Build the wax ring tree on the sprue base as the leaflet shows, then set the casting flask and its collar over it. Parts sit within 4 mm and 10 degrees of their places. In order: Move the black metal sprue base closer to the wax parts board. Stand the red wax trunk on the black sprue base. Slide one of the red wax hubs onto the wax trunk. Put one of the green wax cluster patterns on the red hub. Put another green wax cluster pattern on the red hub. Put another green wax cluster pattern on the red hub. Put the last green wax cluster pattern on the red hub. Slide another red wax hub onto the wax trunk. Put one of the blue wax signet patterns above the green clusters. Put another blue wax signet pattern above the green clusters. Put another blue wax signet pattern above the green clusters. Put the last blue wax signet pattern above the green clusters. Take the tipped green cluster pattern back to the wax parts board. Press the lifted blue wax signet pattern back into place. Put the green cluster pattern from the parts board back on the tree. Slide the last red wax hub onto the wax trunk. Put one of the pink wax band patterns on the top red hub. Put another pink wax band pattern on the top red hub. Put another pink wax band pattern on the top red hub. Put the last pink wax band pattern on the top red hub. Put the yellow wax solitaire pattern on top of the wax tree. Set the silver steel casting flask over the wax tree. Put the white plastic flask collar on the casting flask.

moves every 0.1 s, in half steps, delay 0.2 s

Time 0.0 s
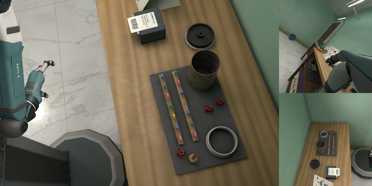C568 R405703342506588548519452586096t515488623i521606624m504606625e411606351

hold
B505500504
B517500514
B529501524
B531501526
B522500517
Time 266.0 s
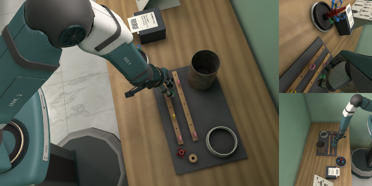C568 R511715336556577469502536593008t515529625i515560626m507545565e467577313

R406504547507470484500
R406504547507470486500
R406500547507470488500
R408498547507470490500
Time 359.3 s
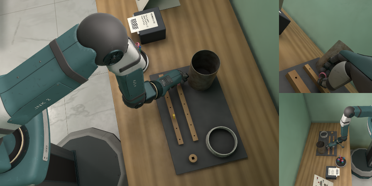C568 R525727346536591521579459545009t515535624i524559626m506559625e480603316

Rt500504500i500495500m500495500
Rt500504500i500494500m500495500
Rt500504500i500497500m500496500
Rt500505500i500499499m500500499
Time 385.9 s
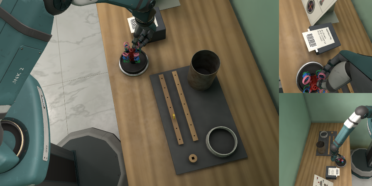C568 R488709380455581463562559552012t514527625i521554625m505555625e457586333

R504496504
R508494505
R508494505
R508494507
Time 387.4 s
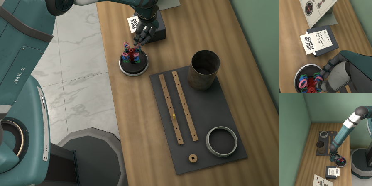C568 R490707382455581463562559552018t513521625i521554625m505555625e457587334

Rt499496500
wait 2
R502504500t500499500
R502510498
R498512498
R496510496
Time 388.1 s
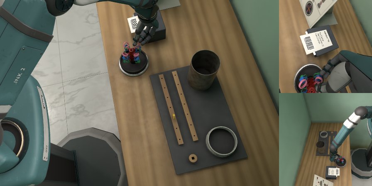C568 R490708382455581463562559552022t513518625i521554625m505555625e458588334

R494508496
R494508496
R496506496
R496506496
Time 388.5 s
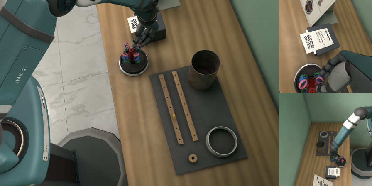C568 R489710381455581463562559552022t513518625i521554625m505554625e458588334

hold
hold
R496502498
R496502500i501501500
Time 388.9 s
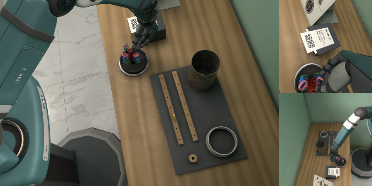C568 R489711381455581463562559552021t513518625i521554625m505553624e458588334

R494502500
R496502500i500501500m500501501
R496502500
Ri499500500
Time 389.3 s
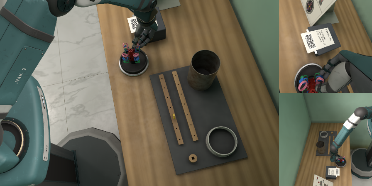C568 R489710381455581463562559552021t513517625i522555625m505553624e457588334

hold
hold
R498500498
R500498498
R502498500m500501500
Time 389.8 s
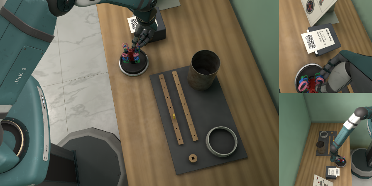C568 R488710381455581463562559552021t513517625i521555625m505553624e457588334

R504496502
R506492504
R508488507
R509488509
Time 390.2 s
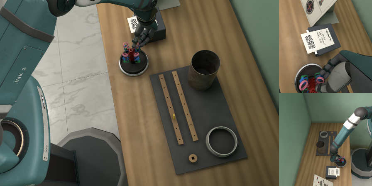C568 R489710382455581462562559552022t513517625i521555625m505553624e457588334

R509490509
R506494504
hold
hold
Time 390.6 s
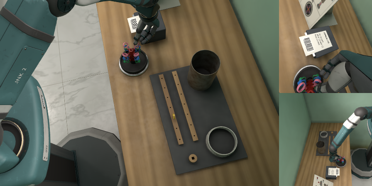C568 R491707383455581462562559552022t513517625i521555625m505553624e458589334

hold
R507488492502502498500t502511499i503510500m501512501
R516478479506504494500
R528476452513510489500i503509500
R536482424517516483500t501504500
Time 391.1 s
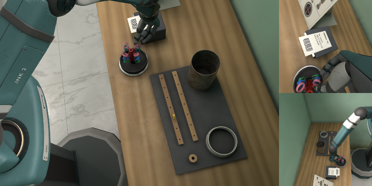C568 R492705382456582465564557552022t514524625i523561625m506562625e458585332

R537492406520520479500
R535504400520520479500
R534514398518520477500
R532520396518522477500
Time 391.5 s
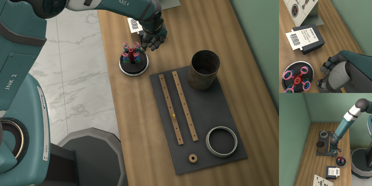C568 R500703367463591481576542550022t515528624i524565625m506565625e460574320

R530524394516522477500
R530526396514522477500
R530528396514522475500
R530528396512524475500
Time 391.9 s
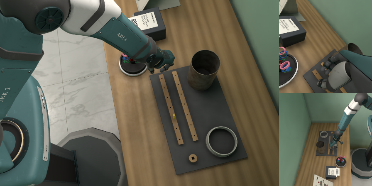C568 R507708346477597498589522541022t515528624i524565625m506565625e465571310

R532528398512524475500
R531528402510522475500
R528528416508520478500
R523526432505516482500
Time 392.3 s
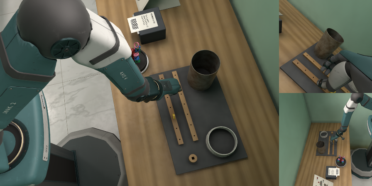C568 R515715323499599511597499524022t515528624i524565625m506565625e474576301

R517524455503510488500
R510522475501506492500
R505514486
hold
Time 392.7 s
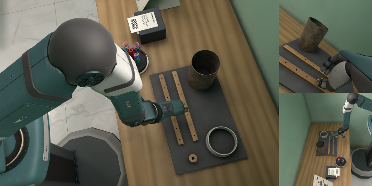C568 R518719313508599513598490515022t515528624i524565625m506565625e480584296

hold
hold
R500512500
R500526502
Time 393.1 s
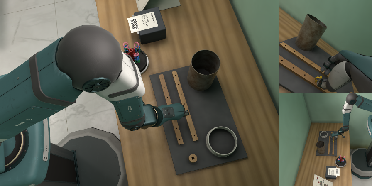C568 R519720312510599513598489515022t515528624i524565625m506565625e481584295

R502530502
R502524500
R498514500
hold
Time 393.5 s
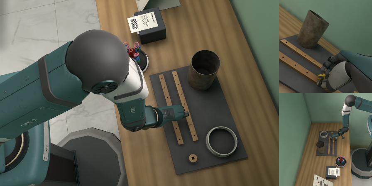C568 R519726312509599513598489515022t515528624i524565625m506565625e483590296

R500500500
hold
Rt500506500i500495500m500495500
hold
Ri500495500m500495500
Rt500505500i500494500m500495500
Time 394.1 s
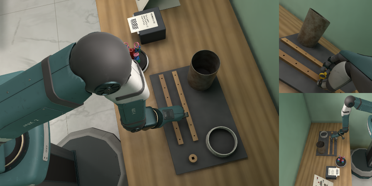C568 R519726312509599513598489515017t515531625i524563626m506563625e483590296

Rt500505500i500495500m500495500
Rt500505500i500494500m500495500
Rt500505500i500494500m500495500
Rt500505500i500494500m500495500
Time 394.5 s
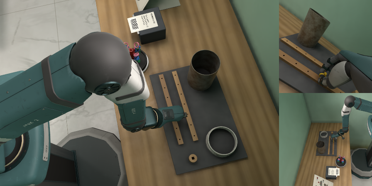C568 R519726312509599513598489515005t515537625i524557626m506557625e483590296

Rt500501499i499498499m500499499
R500498500t501505498i499497498m500498498
R500494500t501508497i498497498m500497498
R500486500
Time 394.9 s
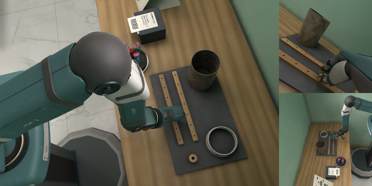C568 R519726312510599513598489515000t515540624i524552625m506554625e483590296

R498482500
R498480500i499496498m499496498
R500482500
R502488500
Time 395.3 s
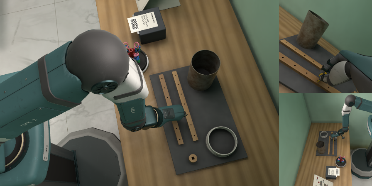C568 R519723312509599513598489515000t515543624i523552625m507553625e482587296

hold
hold
hold
R493486508500498500500
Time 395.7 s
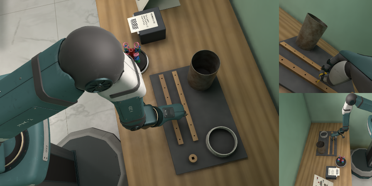C568 R519721312509599513598489515000t515543624i523552625m506553625e481585296

R487472519500494500500
R471462542500488498500
R457458563500482498500
R450458575500478496500
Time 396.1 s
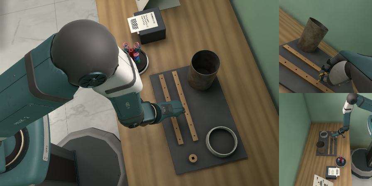C568 R516716317509599514597488519000t515543624i523552625m506553625e477580298

R448460578502476496500
R446460580502476496500
R446462584502474494500
R446464584504474494500
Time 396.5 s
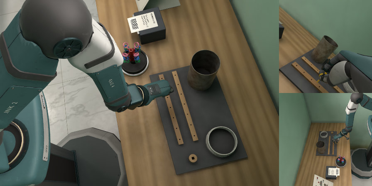C568 R505707333510598516592485536000t515543624i523552625m506553625e468573307

R446464584504476496500
R448466586504474496500t500505498i500497499
R447470588504474494500
R447478588504474496500
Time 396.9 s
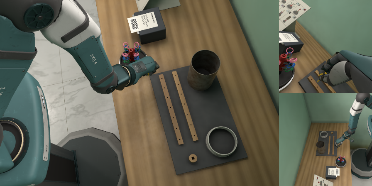C568 R493699352511597521582479554000t515542624i524552625m506553625e457567314

R450484585504476496500
R456492575504480496500
R465502562504484498500
R475512542502490500500
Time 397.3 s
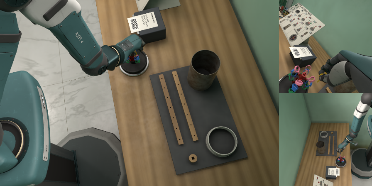C568 R484696367510596524572476565000t514542623i524552625m506553625e449566321

R486514525502494500500
R493508510
hold
R498502500
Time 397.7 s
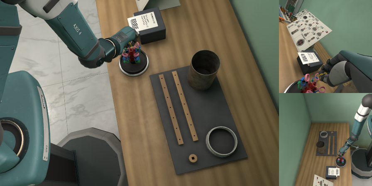C568 R480698374509596526569475568000t514542623i524552625m506553625e448568325

hold
hold
R500504500
R500510502498498502500t500504499i499498500m500496498
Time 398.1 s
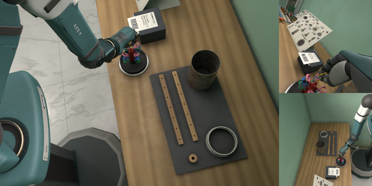C568 R480698374509596526569475568000t514542623i524552625m506553625e448569325

R502510502
R502506502
R504504500500500500500
hold
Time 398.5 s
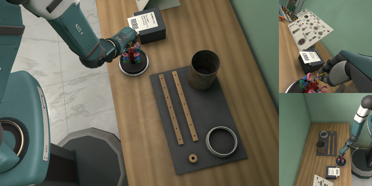C568 R480700374509596525568476569000t514542624i524552625m506553624e449570326

R502504500
R500506500
R500508498
R500508498
